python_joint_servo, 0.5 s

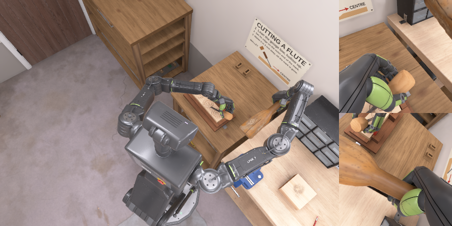R joints 99 32 -91 40 105 -92 -60, 600 -319 1096, -16 -36 -92, 31 87 -40, 0, tips 14 47 120, 21 44 123, 4 43 121, -12 47 122, -27 47 108. L joints 66 18 -73 92 66 -59 51, 474 -104 985, -33 -38 -86, -87 48 12, 32, tips 17 -21 124, 21 -70 125, 4 -67 125, -12 -63 121, -27 -65 109. Torso joints 479. Base. Camera -173 -203 2278, 33 26 -91, 59 -81 -2
right.servo_j([1.722, 0.550, -1.588, 0.706, 1.826, -1.609, -1.040])
right.gripper.move(0.000)
right.move_thumb(0.014, 0.047, 0.120)
right.move_index(0.021, 0.044, 0.123)
right.move_middle(0.004, 0.043, 0.121)
right.move_ring(-0.012, 0.047, 0.122)
right.move_little(-0.027, 0.047, 0.108)
left.servo_j([1.159, 0.309, -1.267, 1.601, 1.146, -1.033, 0.897])
left.gripper.move(0.032)
left.move_thumb(0.017, -0.021, 0.124)
left.move_index(0.021, -0.070, 0.125)
left.move_middle(0.004, -0.067, 0.125)
left.move_ring(-0.012, -0.063, 0.121)
left.move_little(-0.027, -0.065, 0.109)
torso.move(0.479)
base.move(0.000, 0.000, 0.000)

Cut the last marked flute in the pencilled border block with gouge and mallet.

right.servo_j([1.722, 0.533, -1.586, 0.668, 1.836, -1.636, -1.053])
right.move_thumb(0.027, 0.080, 0.098)
right.move_index(0.017, 0.012, 0.099)
right.move_middle(0.005, 0.036, 0.117)
left.servo_j([1.165, 0.309, -1.284, 1.591, 1.151, -1.015, 0.895])
left.gripper.move(0.017)
left.move_thumb(0.019, -0.059, 0.110)
left.move_index(0.020, -0.048, 0.118)
left.move_middle(0.004, -0.058, 0.122)
left.move_ring(-0.012, -0.059, 0.119)
